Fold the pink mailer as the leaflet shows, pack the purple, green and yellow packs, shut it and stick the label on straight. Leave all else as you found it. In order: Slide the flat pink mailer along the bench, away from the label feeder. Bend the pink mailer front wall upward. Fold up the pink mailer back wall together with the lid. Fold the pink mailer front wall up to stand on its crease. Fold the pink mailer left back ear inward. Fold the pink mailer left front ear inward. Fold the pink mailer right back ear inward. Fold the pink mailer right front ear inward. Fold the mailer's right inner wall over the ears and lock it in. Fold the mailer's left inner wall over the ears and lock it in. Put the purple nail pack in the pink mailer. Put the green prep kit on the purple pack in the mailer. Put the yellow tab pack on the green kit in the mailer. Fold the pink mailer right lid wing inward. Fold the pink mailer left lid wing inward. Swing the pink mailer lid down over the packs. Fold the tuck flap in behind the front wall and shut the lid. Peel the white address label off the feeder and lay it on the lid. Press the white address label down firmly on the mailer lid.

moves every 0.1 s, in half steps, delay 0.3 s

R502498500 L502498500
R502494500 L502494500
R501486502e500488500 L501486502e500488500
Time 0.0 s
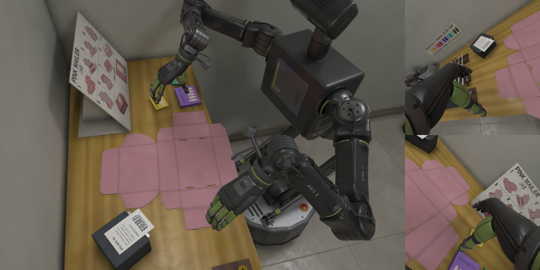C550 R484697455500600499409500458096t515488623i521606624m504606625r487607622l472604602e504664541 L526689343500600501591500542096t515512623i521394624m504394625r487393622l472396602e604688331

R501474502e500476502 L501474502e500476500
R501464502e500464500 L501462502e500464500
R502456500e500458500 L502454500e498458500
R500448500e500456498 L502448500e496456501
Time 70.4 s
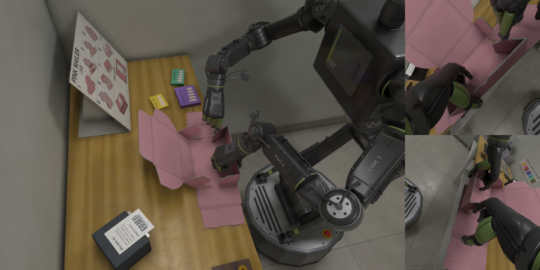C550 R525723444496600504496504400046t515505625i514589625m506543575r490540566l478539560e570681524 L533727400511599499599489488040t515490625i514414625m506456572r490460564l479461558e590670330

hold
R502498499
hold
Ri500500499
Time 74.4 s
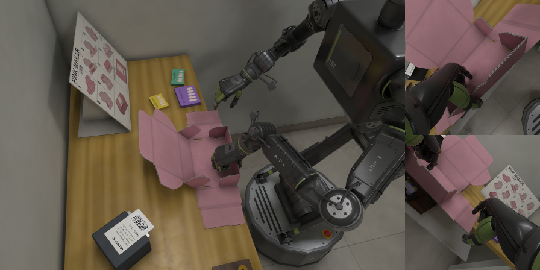C550 R534718462472596495412472461042t515508625i515585626m506544574r490540566l478539560e610690536 L533727400511599499599489488040t515490625i515414625m506456572r490460564l479461558e590671330

R525522506495530521500
R525522506495530521500
R525522506495530521500
R523522507495530521500e570492426
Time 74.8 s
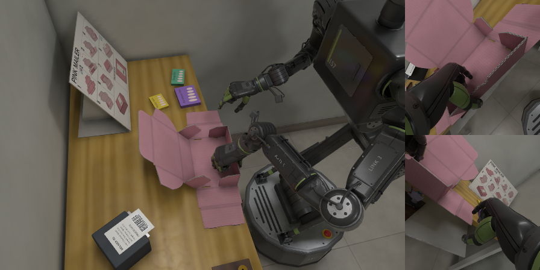C550 R540722463456590497412456483042t515508625i515585626m506544574r490540566l478539560e633696525 L533727400511599499599489488040t515490625i515414625m506456572r490460564l479461558e590671330

R519520504496528519500e542492450
R512510501497516514500e518496475
hold
hold
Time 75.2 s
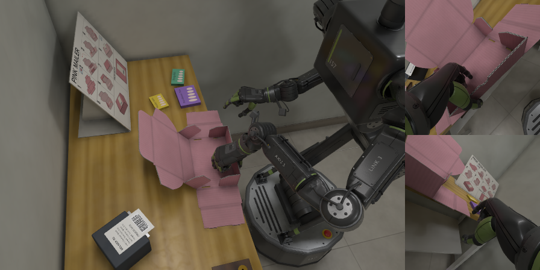C550 R545727464443582504418443504042t515508625i515585626m506544574r490540566l478539560e653695508 L533727400511599499599489488040t515490625i515414625m506456572r490460564l479461558e590671330

hold
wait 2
R496500499
R494500499
hold
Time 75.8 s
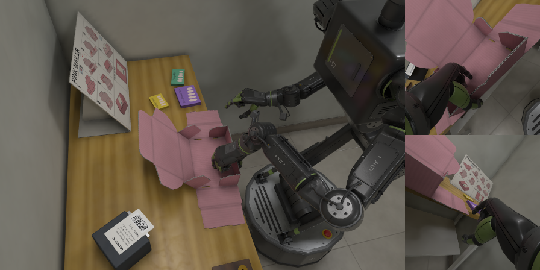C550 R546728464440580506421440509042t515508625i515585626m506544574r490540566l478539560e655695505 L533727400511599499599489488040t515490625i515414625m506456572r490460564l479461558e590670330

hold
hold
R499524504503498515500e484502527
R499550506503496531500e463506545
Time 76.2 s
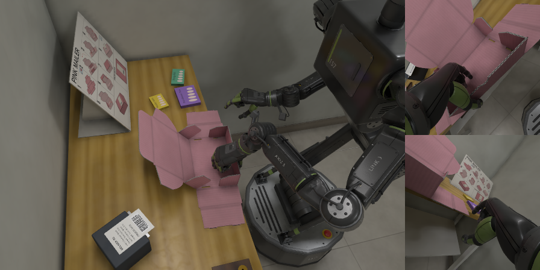C550 R545728464440580506421440509042t515508625i515585626m506544574r490540566l478539560e655695504 L533727400511599499599489488040t515490625i515414625m506456572r490460564l479461558e590670330

R497560505502494537500e452512538
R495560503502492537500
R492558500502492535500
R484552498501494531500
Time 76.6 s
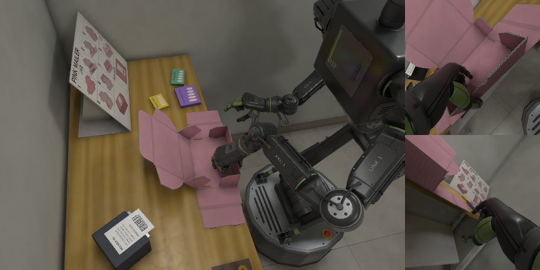C550 R545735465429570506430429506042t515508625i515586626m506544574r490540566l478539560e651696510 L533727400511599499599489488040t515490625i515414625m506456572r490460564l479461558e590671330

R468532495500496518500
R455510492501498506500
R451500491
R455496492
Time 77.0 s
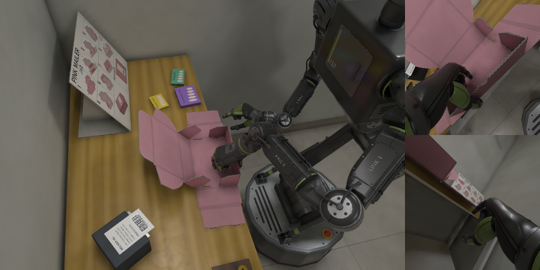C550 R542747465414551503449414502042t515508625i515585626m506544574r490540566l478539560e638700512 L533727400511599499599489488040t515490625i514414625m506456572r490460564l479461558e590671330

R466482494
R482464498499498498500
R493448503496492493500
R499436504493486486500e532478540
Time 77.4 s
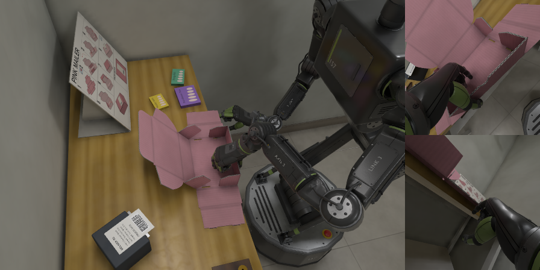C550 R531746464413550503450413502042t515508625i515585626m506544574r490540566l478539560e630703509 L533727400511599499599489488040t515490625i515414625m506456572r490460564l479461558e590671330

R500432498491484484500
R502432492491482484500
R502436482490482483500
R504442474490484481500
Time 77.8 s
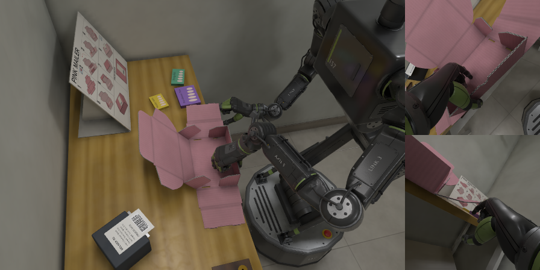C550 R530735463417556494444417501041t515508625i515585626m506544574r490540566l478539560e633701514 L533727400511599499599489488040t515490625i514414625m506456572r490460564l479461558e590671330

R504446466490484481500i499501500
R503450460490482483500
R503460460492482490500
R501470461497484497500
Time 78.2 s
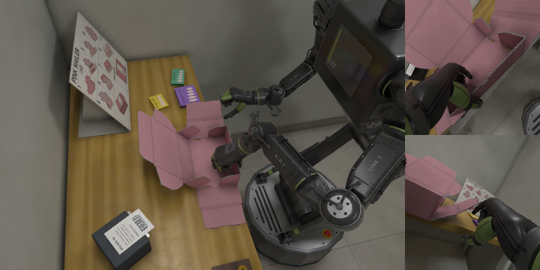C550 R532721458427565479433426499041t515508625i515585626m506544574r490540566l478539560e639697518 L533727400511599499599489488040t515490625i514414625m506456572r490460564l479461558e590671330

R499478461498488500500
R499480459498492500500i501501500e467508499
R500484455500498500500i501500499
R499488452504502499500
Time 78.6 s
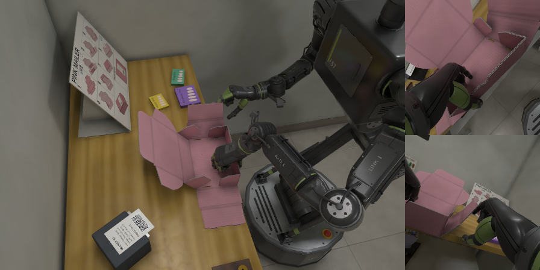C550 R533713449434568468430429494042t515508625i514585626m506544574r490540566l478539560e635697521 L533727400511599499599489488040t515490625i514414625m506456572r490460564l479461558e590671330

R497498450511508498500
R497506450515512499500i501501500
R491512457516514491500
R483516465520512484500e456520451
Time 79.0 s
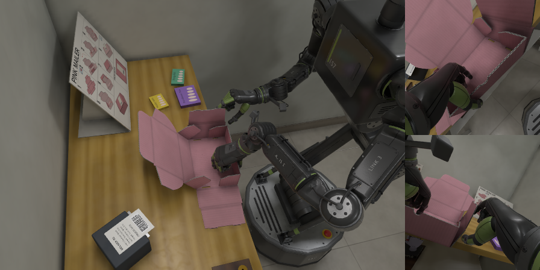C550 R533710439434569469430429493041t515508625i515585625m506544574r490540566l478539560e630700517 L533727400511599499599489488040t515490625i514414625m506456572r490460564l479461558e590670330

R478516472520504476500i501500501e428514473
R476514478517498471500t500501500i501499501e427510479 L507510497
R485510486511496480500e456506486 L511496498t500501500i501502501m500500501r500500501
R493506494504496491500t501505500i501492500m500500499r500500499l501500499 L513478499t500504500i501500501l500500501
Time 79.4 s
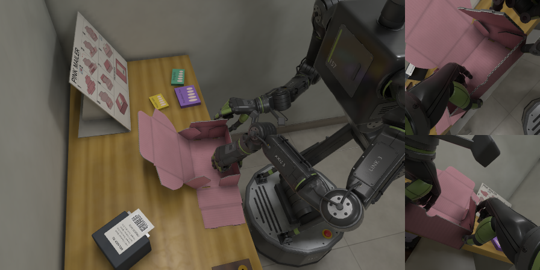C550 R530712432437576485424435490043t515507625i515587625m506544574r490540566l478539560e625706503 L533727400511599499599489488040t515490625i514413625m506456572r490460564l479461558e590670330

Rt501507500i501489500m500500498r500500498l501501498 L509452498t500506500i501497500m500500502r500500501
R501504502500500498500m500500497r500500497 L505434495r500500501e487466487
Rt500506500i501490500m500500497l500500498 L504426493
Rt500506500i502490500r500501498l500500498 L502430492500502500500t500495500i500506500
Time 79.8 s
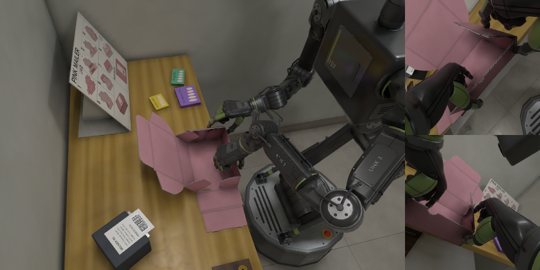C550 R527714430446583489418445485043t515507624i514588625m506544574r490540566l479539560e615707500 L535724399513599498598487488042t515492625i515414626m506456573r490460565l479461559e590670329

Rm500500498r500501498 L496456491497514503500t500489500i500512500
Rt500506500i502491500m500500498r500501498l500501498 L490482490494528509500t500489500i500512500
Rt499506500i501492500m500500497r500500497l500501498 L486496489491536512500t500490500i500512500
Rm500500497l500501498 L486496489491536514500t500491500i500505500
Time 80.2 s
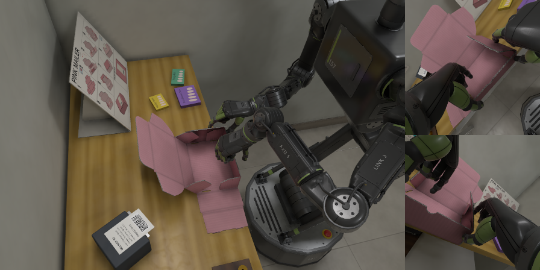C550 R527714430446584490418445485038t516511625i514583625m506544571r490541563l479539557e615707500 L535709398512599498598487486043t515493625i515415625m506456574r490460566l479461559e588663326

Ri500496500r500501498 L486496489493534513500t500491500i500505500
Ri500501500 L488498489493534513500t500499499i500505499
Rt500495500i500507501m500500501r500500501l501499501 L488498489493536515500t501486496i502519495m500500498r500500498l500500498
Rt500494500m500500502r500499502 L487496487493536515500t500493499i500506499m500500499r500500499l501500500
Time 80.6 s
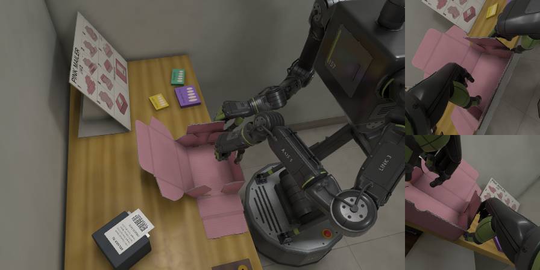C550 R527714430446584490417446485028t515516625i515576625m506544567r490541560l478541555e615707500 L531708395501599490592495462023t515480625i515427625m506456574r490460566l479461559e590659323

R502498500t500492500i500509500m500500506r500500504l500499503 L487496487491534512500t502481495i502514496m500500497r500500498l500500498
Rm500500506l500500503 L486498489491534512500t500501501i499496502m500500501r500500501l500500501e507478485
Rm500500505r499500503 L486498489493534513500t499508502i498491502
Ri500501500l500500502 L488496489493534513500i498488503
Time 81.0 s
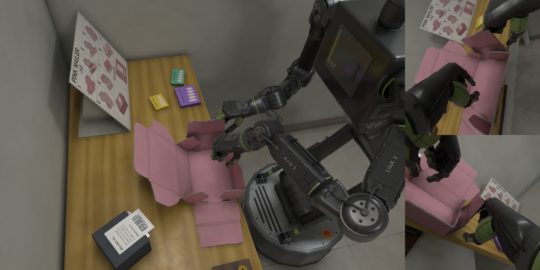C550 R527714430447584490417446485035t515512625i515582626m506544568r490541561l479540555e615707500 L528708392488598486579501438007t516470623i516439623m506456573r490460565l479461559e593657319

Ri500499500 L488498489493536513500
Ri500499500r500499501 L489496487491536512500
L487496487491534512500
Rr500499501 L487498487493534513500
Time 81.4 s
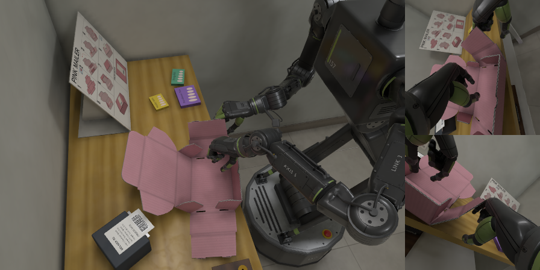C550 R527715430447584490417446485041t515508625i515586625m506543574r490541565l478540559e615707500 L524707389474595485560503420015t515474624i515432625m506456574r490460566l479461559e594652316

L487498487493536513500
L487496487493536515500
L489498487493536515500
L489498487491534512500
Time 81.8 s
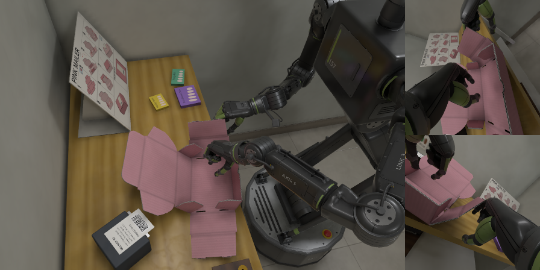C550 R527714430447584490417446485041t515508625i515585625m506543574r490540566l478540559e615707500 L520707386462592488536503407017t515476624i515431625m506456574r490460566l479461559e595648314

L493498494494520507500
hold
L501498502500502500500
hold
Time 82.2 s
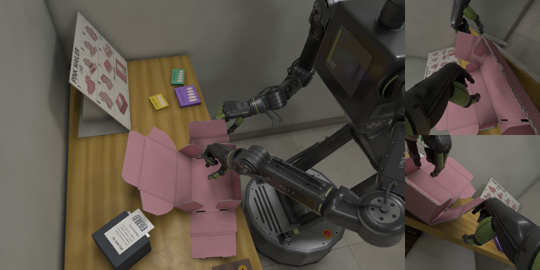C550 R527714430447584490417446485041t515508625i515585625m506543574r490540566l478540559e615707500 L516707383451587494512500401017t515476624i515431625m506456574r490460566l479461559e595645313

hold
hold
hold
R503498503
